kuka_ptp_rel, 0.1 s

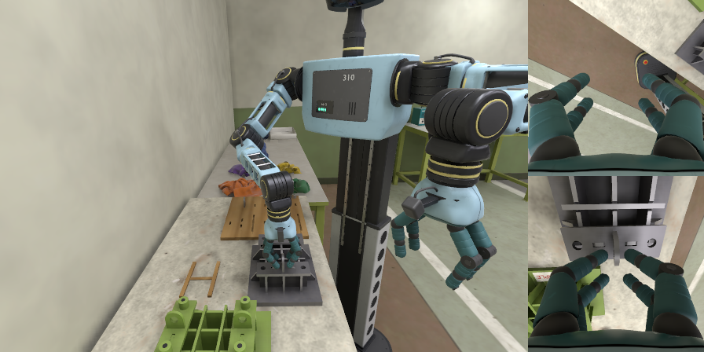R joints 49 8 -80 78 -128 83 112, 403 39 113, -4 5 -100, -72 69 6, 19, tips 18 -17 131, 19 18 131, -19 17 131, -19 -17 131. L joints 82 81 -87 110 -93 87 -74, 422 379 311, 0 0 -100, -24 -97 0, 63, tips 19 39 131, 19 -40 131, -19 -40 131, -19 40 131. Torso joints 937. Base. Camera 838 455 583, -63 -70 -35, -73 68 -3

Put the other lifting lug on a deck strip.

R: PTP_REL {A1 0.27, A2 3.96, A3 0.99, A4 5.74, A5 1.03, A6 1.97, A7 0.96}
R: GRIP(19.0)
L: PTP_REL {A1 0.01, A2 -0.01, A3 0.01, A4 0.05, A5 -0.01, A6 0.03, A7 0.06}
L: GRIP(62.7)
